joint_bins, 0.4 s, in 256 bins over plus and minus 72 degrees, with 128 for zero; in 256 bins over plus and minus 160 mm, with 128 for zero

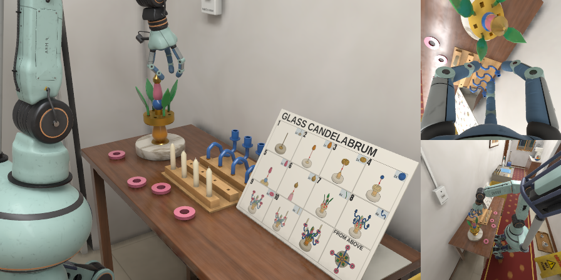R joints -2 -9 108 -3 57 20, 405 5 302, 21 -3 -98, 94 -27 22, 45, tips 0 -31 146, 26 15 146, -26 15 147. Torso joints 175. Base. Camera -538 -1146 669, 65 66 -38, 71 -70 -1

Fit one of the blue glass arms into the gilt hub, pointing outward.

146 151 109 137 133 110 82 128 128 128 128 128 128 128 128 128 128 128 128 128
